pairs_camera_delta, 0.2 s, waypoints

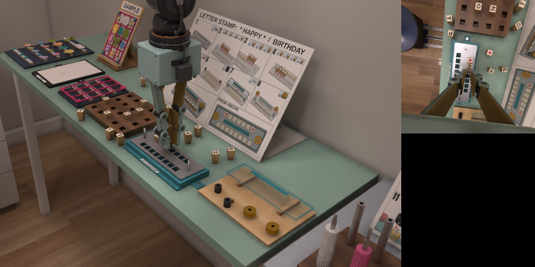R -75 8 1060, -4 86 52, 76 -31 57, 16. Camera 615, 4 -86 -52

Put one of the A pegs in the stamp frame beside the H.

position x=+0 y=+3 z=+2 rotation rx=+0.1 ry=+0.1 rz=-0.2 grip=-5
